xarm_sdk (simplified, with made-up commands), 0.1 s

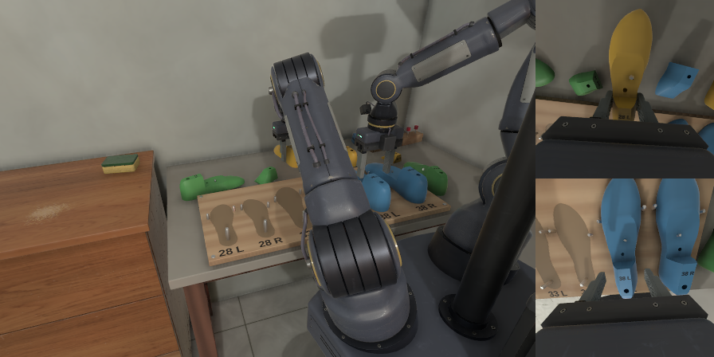R 339 -114 104, 0 1 -100, -17 -99 -1, 70. L 597 -8 66, 0 0 -100, -12 -99 0, 41. Base. Camera -195 458 499, 79 -38 -49, -45 -89 -3
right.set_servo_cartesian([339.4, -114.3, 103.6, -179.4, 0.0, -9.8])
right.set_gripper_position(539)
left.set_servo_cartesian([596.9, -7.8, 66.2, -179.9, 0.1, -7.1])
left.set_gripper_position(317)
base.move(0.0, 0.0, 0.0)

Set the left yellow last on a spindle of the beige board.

right.set_servo_cartesian([348.6, -120.7, 117.5, -179.6, 0.1, -12.1])
left.set_servo_cartesian([579.4, 19.0, 82.3, -180.0, -0.3, -7.5])
left.set_gripper_position(242)
base.move(0.1, 0.0, 0.0)
